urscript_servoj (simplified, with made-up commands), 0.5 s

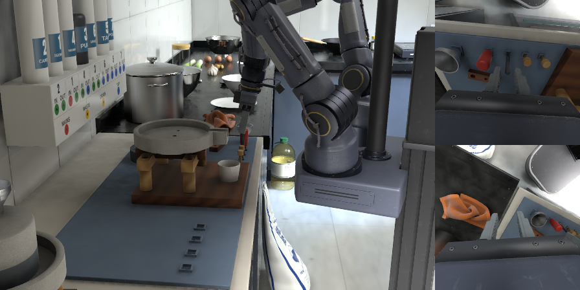R joints 16 19 26 98 -30 71 -28, 442 -239 187, 0 -1 -100, -76 66 0, 36. L joints -16 37 30 114 -53 56 98, 373 11 97, 17 6 -98, -31 95 0, 26. Torso joints 512. Base. Camera -246 1548 565, 40 -87 -30, -91 -42 0
right: servoj([0.2767, 0.3261, 0.4509, 1.7150, -0.5252, 1.2406, -0.4967])
right: rq_move(172)
left: servoj([-0.2712, 0.6474, 0.5219, 1.9928, -0.9209, 0.9816, 1.7020])
left: rq_move(195)
set_torso([0.512])
set_base([0.000, 0.000, 0.0000])

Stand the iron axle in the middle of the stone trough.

left: servoj([-0.2840, 0.6956, 0.4775, 2.0168, -0.9810, 0.9198, 1.7549])
set_base([0.000, 0.000, -0.0001])
